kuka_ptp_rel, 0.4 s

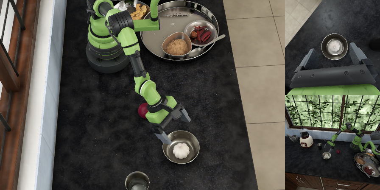R joints -22 54 83 63 21 86, 426 230 145, 42 49 -77, 76 -65 0, 90. Camera 1074 167 1373, -54 -3 -84, 4 100 -5

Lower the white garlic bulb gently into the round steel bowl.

PTP_REL {A1 0.14, A2 -0.71, A3 0.82, A4 0.36, A5 0.06, A6 -0.52}
